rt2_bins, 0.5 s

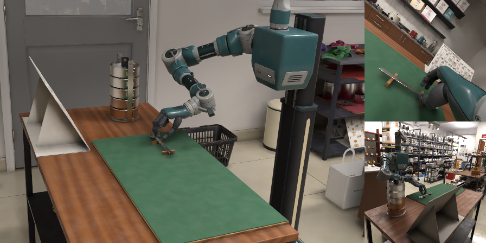R 511 -29 52, 50 0 -87, 87 0 50, 16, tips 15 31 124, 24 62 125, 6 62 125, -10 40 66, -21 39 60. Base. Camera 1195 1547 737, -41 -84 -34, -91 42 5

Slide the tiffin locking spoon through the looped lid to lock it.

0 128 128 114 128 128 128 210 128 128 128 128 128 128 128 128 128 128 128 128 128 128 128 128 128 128
